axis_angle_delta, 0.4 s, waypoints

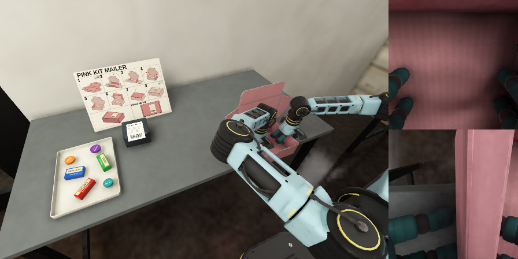R 477 -125 0, 1 1 -100, 2 100 1, 8, tips 19 -7 106, 19 18 106, -19 19 107, -19 -1 104. L 479 51 16, 0 0 -100, 0 100 0, 93, tips 19 55 131, 19 -54 131, -19 -54 131, -19 55 131. Base. Camera 71 515 701, 66 -27 -70, -38 -92 0

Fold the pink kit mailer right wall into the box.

right position: 0.0 0.1 -1.7; rotation: -0.44 0.59 0.67 1.1; gripper: 0.9; thumb: 0.0 -0.1 0.0; index: 0.0 -0.1 -0.1; middle: 0.0 -0.3 -0.1; ring: 0.0 0.6 0.0
left position: 0.0 0.1 -1.1; rotation: 0.91 0.26 -0.33 0.2; gripper: 7.8; thumb: 0.0 -0.5 0.0; index: 0.0 0.9 0.1; middle: 0.0 0.8 0.1; ring: 0.0 -0.8 0.1
base: 0.0 0.0 0.0
